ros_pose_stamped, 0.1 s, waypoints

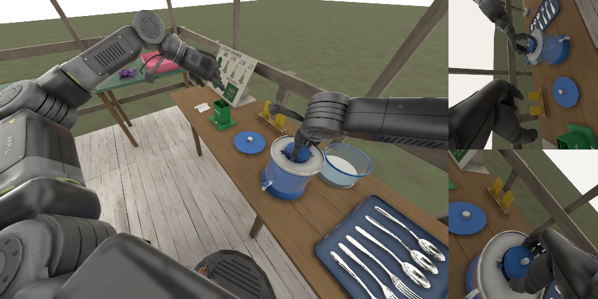R 491 -44 205, 0 1 -100, 98 -18 0, 67, tips 15 7 124, 21 88 126, 4 89 125, -13 83 122, -28 85 109. L 549 288 332, 61 -3 -80, 4 100 0, 45, tips 15 -6 125, 15 -87 126, 6 -44 74, -10 -41 65, -22 -39 60. Base. Head 24 45. Camera 96 35 575, 60 29 -75, 40 -91 -2
right_pose: {position: {x: 0.4915, y: -0.0441, z: 0.2047}, orientation: {x: -0.770, y: -0.639, z: -0.001, w: 0.003}}
right_gripper: {position: 0.0668}
right_thumb: {thumb_x: 0.0149, thumb_y: 0.0066, thumb_z: 0.1244}
right_index: {index_x: 0.0209, index_y: 0.0879, index_z: 0.1256}
right_middle: {middle_x: 0.0037, middle_y: 0.0889, middle_z: 0.1252}
right_ring: {ring_x: -0.0129, ring_y: 0.0828, ring_z: 0.1215}
right_little: {little_x: -0.0280, little_y: 0.0847, little_z: 0.1093}
left_pose: {position: {x: 0.5491, y: 0.2884, z: 0.3317}, orientation: {x: 0.020, y: 0.947, z: -0.008, w: 0.320}}
left_gripper: {position: 0.0445}
left_thumb: {thumb_x: 0.0154, thumb_y: -0.0059, thumb_z: 0.1247}
left_index: {index_x: 0.0148, index_y: -0.0872, index_z: 0.1257}
left_middle: {middle_x: 0.0062, middle_y: -0.0437, middle_z: 0.0739}
left_ring: {ring_x: -0.0098, ring_y: -0.0407, ring_z: 0.0654}
left_little: {little_x: -0.0217, little_y: -0.0386, little_z: 0.0597}
base: {forward: 0.0000, left: 0.0000, turn_left: 0.000}
head: {pan: 0.417, tilt: 0.786}

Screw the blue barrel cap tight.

right_pose: {position: {x: 0.4941, y: -0.0452, z: 0.2027}, orientation: {x: -0.894, y: -0.448, z: -0.001, w: 0.001}}
right_gripper: {position: 0.0527}
right_thumb: {thumb_x: 0.0163, thumb_y: 0.0275, thumb_z: 0.1233}
right_index: {index_x: 0.0203, index_y: 0.0764, index_z: 0.1255}
right_middle: {middle_x: 0.0041, middle_y: 0.0805, middle_z: 0.1247}
right_ring: {ring_x: -0.0126, ring_y: 0.0808, ring_z: 0.1214}
left_pose: {position: {x: 0.5497, y: 0.2880, z: 0.3318}, orientation: {x: 0.017, y: 0.948, z: -0.004, w: 0.318}}
left_gripper: {position: 0.0451}
left_thumb: {thumb_x: 0.0154, thumb_y: -0.0058, thumb_z: 0.1247}
left_index: {index_x: 0.0148, index_y: -0.0877, index_z: 0.1257}
left_middle: {middle_x: 0.0063, middle_y: -0.0439, middle_z: 0.0729}
left_ring: {ring_x: -0.0099, ring_y: -0.0408, ring_z: 0.0647}
left_little: {little_x: -0.0215, little_y: -0.0386, little_z: 0.0597}
base: {forward: -0.0001, left: 0.0001, turn_left: 0.000}
head: {pan: 0.414, tilt: 0.786}
